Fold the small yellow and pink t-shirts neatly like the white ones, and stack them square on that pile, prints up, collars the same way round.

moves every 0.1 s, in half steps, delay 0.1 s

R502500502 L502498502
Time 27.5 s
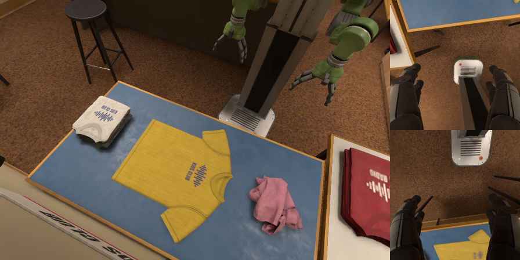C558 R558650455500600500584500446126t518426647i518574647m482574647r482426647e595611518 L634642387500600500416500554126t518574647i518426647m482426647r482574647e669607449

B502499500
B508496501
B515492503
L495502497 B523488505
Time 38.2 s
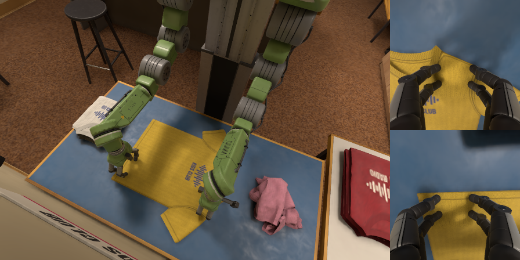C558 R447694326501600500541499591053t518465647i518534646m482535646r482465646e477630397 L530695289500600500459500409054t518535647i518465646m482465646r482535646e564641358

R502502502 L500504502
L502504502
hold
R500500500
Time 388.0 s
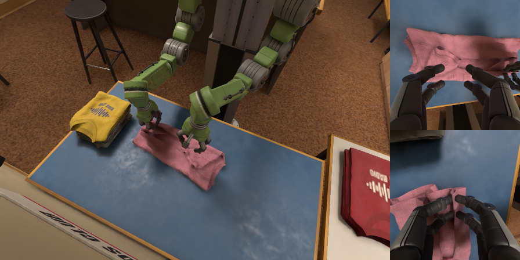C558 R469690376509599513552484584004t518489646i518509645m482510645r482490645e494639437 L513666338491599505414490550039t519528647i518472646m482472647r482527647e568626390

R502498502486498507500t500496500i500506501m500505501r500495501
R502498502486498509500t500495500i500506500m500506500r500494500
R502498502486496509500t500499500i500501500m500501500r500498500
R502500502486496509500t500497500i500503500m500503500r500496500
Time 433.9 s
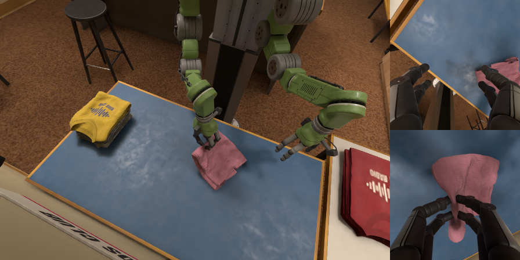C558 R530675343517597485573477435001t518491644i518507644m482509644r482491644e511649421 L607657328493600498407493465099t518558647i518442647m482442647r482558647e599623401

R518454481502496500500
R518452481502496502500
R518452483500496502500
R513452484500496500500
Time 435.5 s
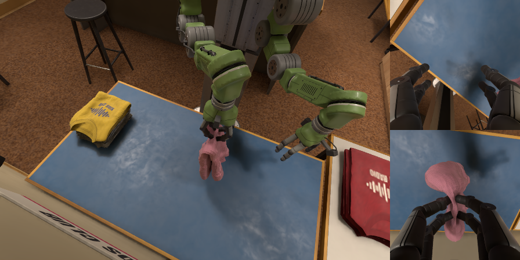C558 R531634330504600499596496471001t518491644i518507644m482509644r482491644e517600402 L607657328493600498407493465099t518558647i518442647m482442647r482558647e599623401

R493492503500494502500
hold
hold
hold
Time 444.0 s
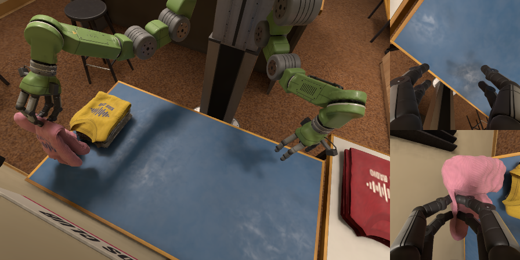C558 R394632336471577443535564568001t518490645i518507644m482509644r482491645e461618420 L606657328493600498407493465099t518558647i518442647m482442647r482558647e599623401

R510506520
R515504528
R517502536
R520502541
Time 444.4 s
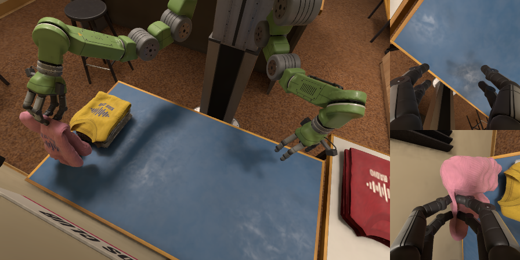C558 R395634340470576443535565568001t518490645i518507644m482509644r482491645e464622423 L606657328493600498407493465099t518558647i518442647m482442647r482558647e599623401

R518500541
R513502527
hold
hold
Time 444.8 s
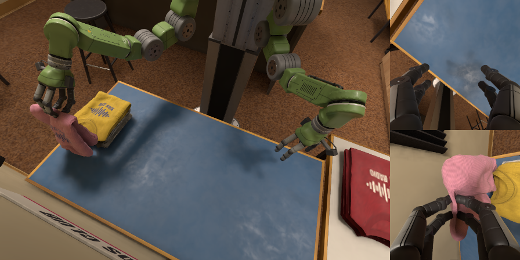C558 R399635347470576443535565568001t518490645i518507644m482509644r482490645e467626428 L606657329493600498407493465099t518558647i518442647m482442647r482558647e599623401

hold
hold
hold
R508498518500500500500
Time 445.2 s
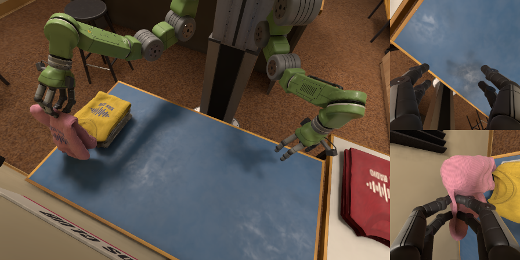C558 R399635347471577443535564568001t518490645i518507644m482509644r482491645e467626428 L606657328493600498407493465099t518558647i518442647m482442647r482558647e599623401

R516502532
R518504539502500498500
R518504541
R516504540
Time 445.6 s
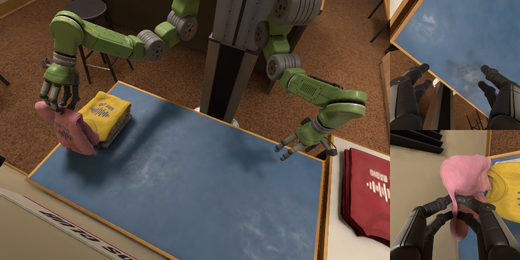C558 R401636352471577443535564569001t518490645i518507644m482509644r482491645e469628431 L606657328493600498407493465099t518558647i518442647m482442647r482558647e599623401

R516508540502500498500
R518508539
R518508539502500498500
R516510538e520504523
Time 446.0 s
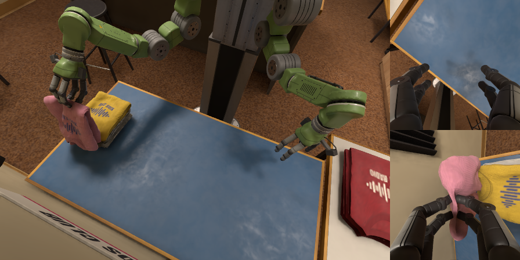C558 R405638360471578444536563569001t518490645i518507644m482509644r482491644e472631436 L606657328493600498407493465099t518558647i518442647m482442647r482558647e599623401

R517510536504500499500
R517514536
R517518536
R515518536502500498500
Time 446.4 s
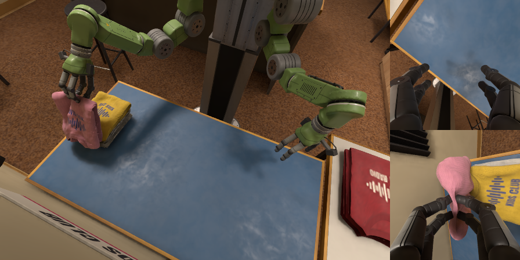C558 R408640368472579446537561570001t518490645i518507644m482509644r482491644e477633441 L606657329493600498407493465099t518558647i518442647m482442647r482558647e599623401

R515518536
R515520534502498498500
R515522534
R516522532502500498500
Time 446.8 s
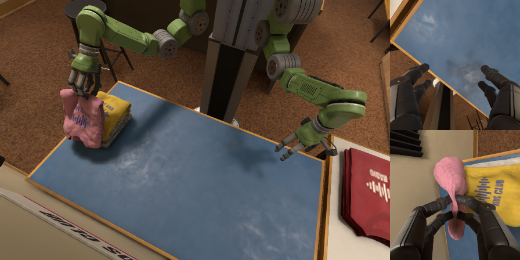C558 R411645375473580447537560571001t518490645i518507644m482509644r482491644e481636446 L606657328493600498407493465099t518558647i518442647m482442647r482558647e599623401

R514524530
R514524530504500499500
R514526530
R512526529502500498500
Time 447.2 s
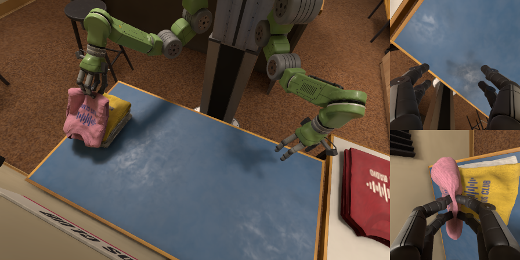C558 R414650382473581448537558572001t518490645i518507644m482509644r482491644e486639450 L606657328493600498407493465099t518558647i518442647m482442647r482558647e599623401

R513526527502500498500
R511524527
R511524525502500498500
R510524522
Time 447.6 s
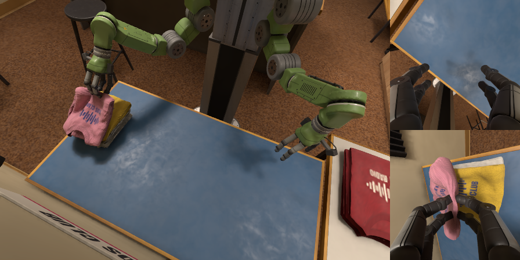C558 R417656387474582450538557573001t518490645i518507644m482509644r482491644e491641454 L606657328493600498407493465099t518558647i518442647m482442647r482558647e599623401

R510524520502498498500
R508522518504500499500
R508520518
R507520516502500498500
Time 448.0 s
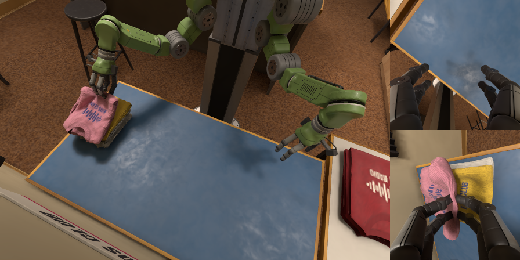C558 R419661391475584451539555574001t518490645i518507644m482509644r482491644e494643456 L606657328493600498407493465099t518558647i518442647m482442647r482558647e599623401

R507520516
R506516511
R504510509502500500500
hold
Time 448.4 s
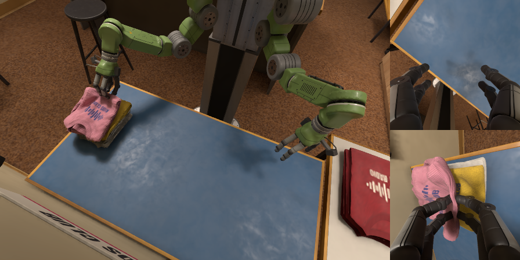C558 R420665394476584452539554575001t518490645i518507644m482509644r482491644e496644458 L606657328493600498407493465099t518558647i518442647m482442647r482558647e599623401

hold
hold
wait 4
R501502504
R505506507
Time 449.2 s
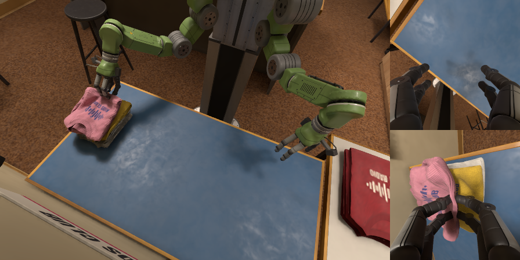C558 R420666395476585453539553575001t518490645i518507644m482509644r482491644e497644458 L606657328493600498407493465099t518558647i518442647m482442647r482558647e599623401

R508508510
R508508512
R507510514500498500500
R509512514
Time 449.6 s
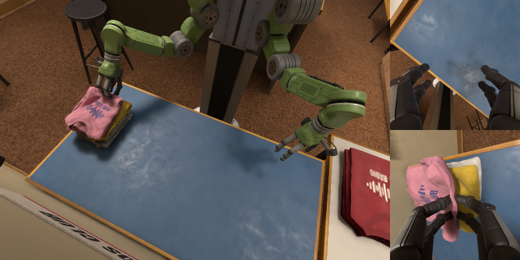C558 R421668396476585453539553575001t518490645i518507644m482509644r482491644e499645459 L606657328493600498407493465099t518558647i518442647m482442647r482558647e599623401

R510512512
R510510512
R508508510
R506506509
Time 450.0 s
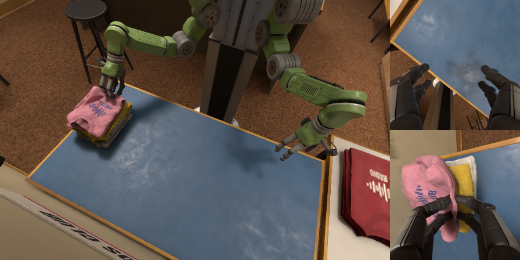C558 R423670399476585453539553576001t518490645i518507644m482509644r482491644e501646461 L606657328493600498407493465099t518558647i518442647m482442647r482558647e599623401

hold
hold
R500500502
hold
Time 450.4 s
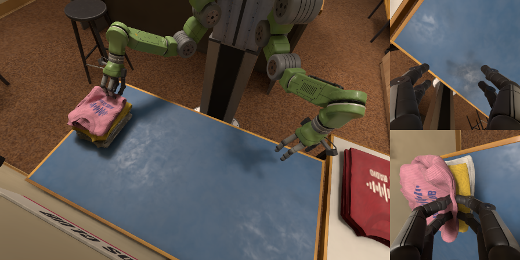C558 R424671399476585453539553576001t518490645i518507644m482509644r482491644e502646461 L606657328493600498407493465099t518558647i518442647m482442647r482558647e599623401

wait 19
Rt500519490i500474485m500472484r500528484
Rt500515493i500480490m500478489r500522489
R500498500502500498500t500513494i500482491m500480490r500520490
Rt500509496i500488494m500486494r500514494
R502498502t500500499i500499500m500498499r500503499
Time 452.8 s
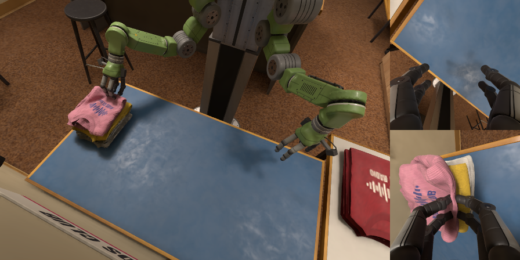C558 R424671399477586454539552576001t518490645i518507644m482509645r482490645e502646461 L606657328493600498407493465099t518558647i518442647m482442647r482558647e599623401

R502498502502500498500t500492501i500510502m500508501r500492501
R502496502t500494502i500509503m500507502r500493502
Rt500489502i500515502m500512502r500487502
R502498502502500500500t500496501i500506501m500506501r500494501
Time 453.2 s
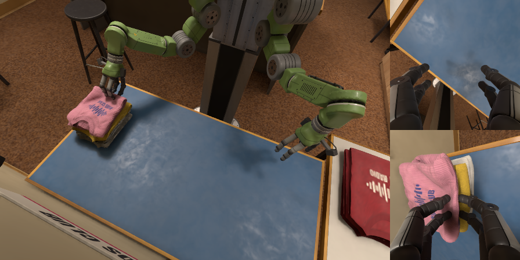C558 R424671399477586455539551577015t518484646i518515646m482515646r482485646e501645461 L606657328493600498407493465099t518558647i518442647m482442647r482558647e599623401

R502496502502500498500t500493500i500508500m500508500r500493500
R502496502502500498500t500499500i500501500m500502500r500499500
R501492504t500495500i500505500m500505500r500495500
R503490507502502498500t500498500i500502500m500502500r500498500
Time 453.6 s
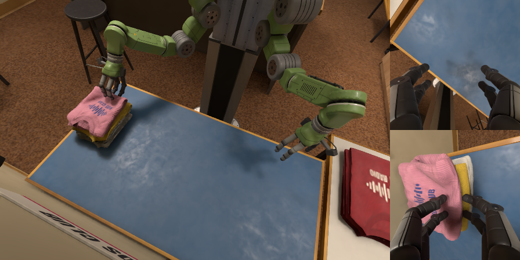C558 R424670400478587456540549578029t518477647i518522647m482523647r482478647e501645460 L606657328493600498407493465099t518558647i518442647m482442647r482558647e599623401

R503482513t500496500i500504500m500503500r500496500
R507476516t500499500i500502500r500498500
R506470518502500500500t500497500i500503500m500503500r500497500
R508470518
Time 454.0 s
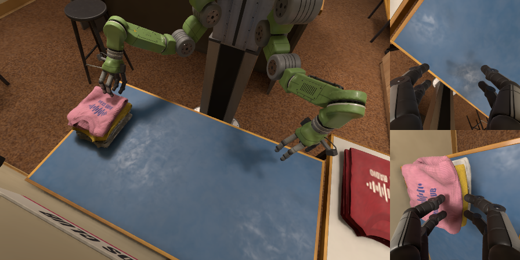C558 R425666402478588457541548578036t518474647i518526647m482526647r482474647e501644461 L606657328493600498407493465099t518558647i518442647m482442647r482558647e599623401

R509468516502498498500t500496500i500505500m500505500r500495500
R507466516505500497500t500499500i500502500m500502500r500498500
R507464516505500497500t500495500i500506500m500506500r500494500
R507462514505500497500t500498500i500502500m500502500r500498500
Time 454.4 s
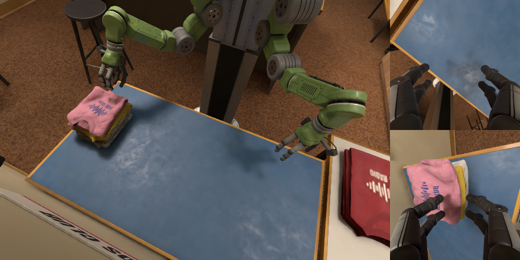C558 R426659405479589460541546579042t518471647i518529647m482529647r482471647e500641460 L606657328493600498407493465099t518558647i518442647m482442647r482558647e599623401

R509458516505500497500t500493500i500507500m500507500r500493500
R509456516505500497500t500498500i500502500m500502500r500498500
R507464514505500497500t500494500i500506500m500506500r500494500
R504472509
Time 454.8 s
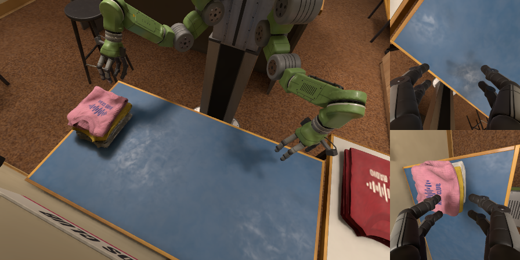C558 R428651408481591463542542580052t518466647i518534647m482534647r482466647e499636460 L606657328493600498407493465099t518558647i518442647m482442647r482558647e599623401

R503484505
hold
hold
hold
R501494506t500499500i500502500m500502500r500498500
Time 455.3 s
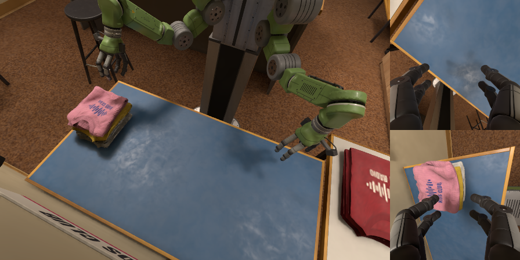C558 R429648409481591463542541581060t518462647i518538647m482538647r482462647e498634459 L606657328493600498407493465099t518558647i518442647m482442647r482558647e599623401

R500486508498500502500t500498500r500497500
R500478510t500496500i500504500m500504500r500496500e496500499
R499472512495500503500t500498500i500502500m500502500r500498500e492502498
R499470512t500495500i500506500m500506500r500495500e494498499
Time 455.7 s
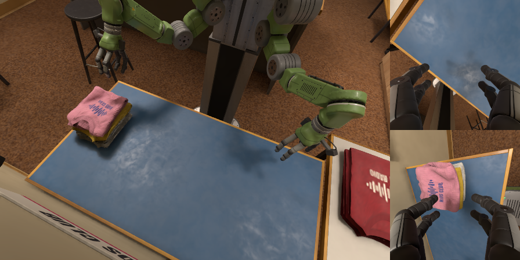C558 R429645410480590462542543580065t518459647i518540647m482540647r482459647e498633460 L606657328493600498407493465099t518558647i518442647m482442647r482558647e599623401

R501468513495498503500t500498500i500503500m500503500r500497500e494496499
R501468513495498503500t500493500i500507500m500507500r500493500e492496500
R499470514496500501500t500497500i500502500m500502500r500497500e494494501
R499470514496500501500t500493500i500507500m500507500r500493500e494490501
